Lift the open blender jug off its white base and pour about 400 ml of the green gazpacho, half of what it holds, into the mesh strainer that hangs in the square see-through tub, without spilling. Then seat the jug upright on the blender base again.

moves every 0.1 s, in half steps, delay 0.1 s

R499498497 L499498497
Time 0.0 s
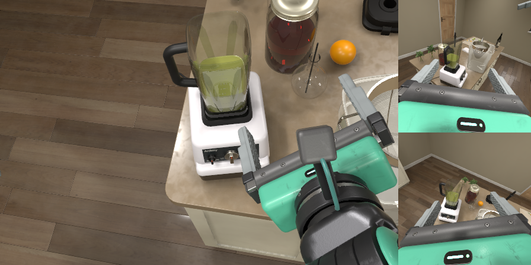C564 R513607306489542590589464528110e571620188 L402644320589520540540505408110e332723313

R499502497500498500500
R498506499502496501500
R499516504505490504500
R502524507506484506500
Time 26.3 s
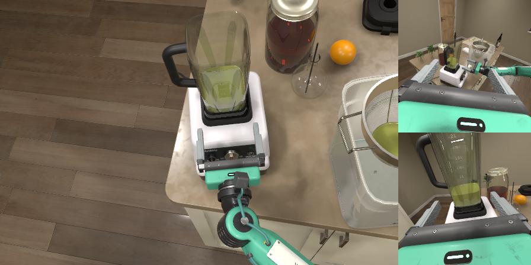C564 R491715353495500600600500505110e561732235 L401644320589520540540505408110e332722313

hold
hold
hold
hold
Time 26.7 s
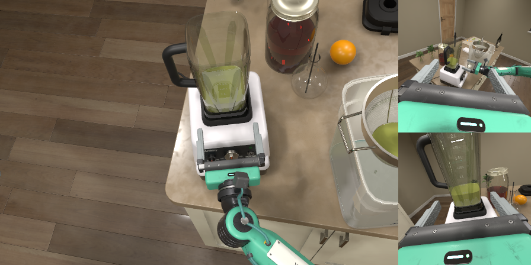C564 R491715353495500600600500505110e561732235 L401644320589520540540505408110e332722313

hold
hold
hold
hold
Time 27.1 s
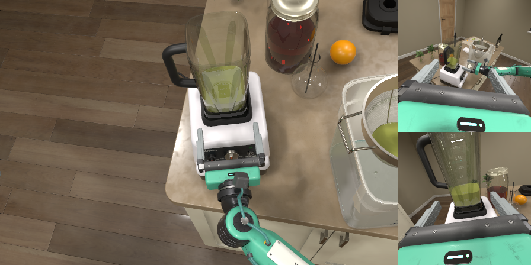C564 R491715353495500600600500505110e561732235 L401644320589520540540505408110e332722313

hold
hold
hold
hold
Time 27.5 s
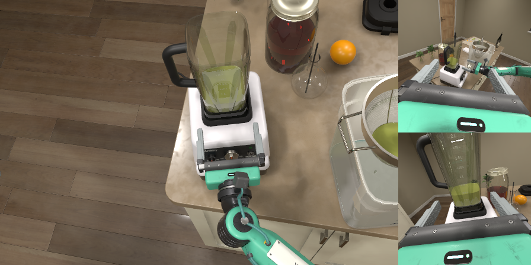C564 R491715353495500600600500505110e561732235 L401644320589520540540505408110e332722313

done
